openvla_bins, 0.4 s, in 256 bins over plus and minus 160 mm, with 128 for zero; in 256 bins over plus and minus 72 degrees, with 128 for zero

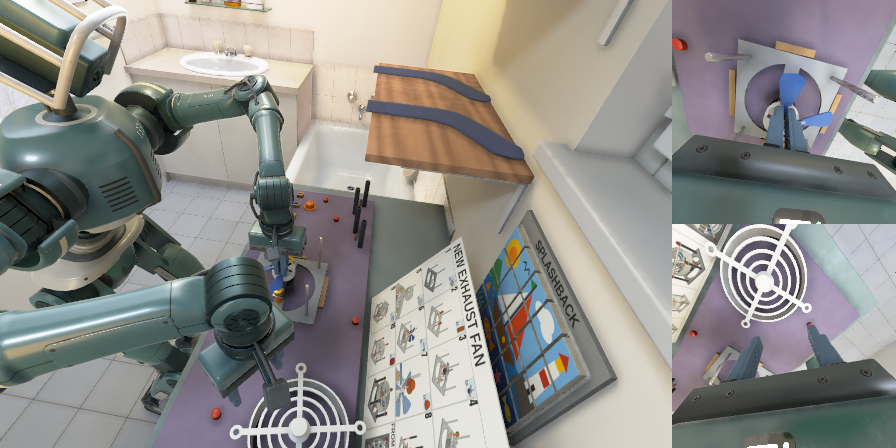R -118 228 474, -8 74 66, -69 44 -57, 63. L -125 103 731, -5 76 64, -99 -14 9, 4. Base. Camera 675, 7 -74 -66

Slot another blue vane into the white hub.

128 128 128 128 128 128 146 128 130 130 128 128 128 44 128 128 128
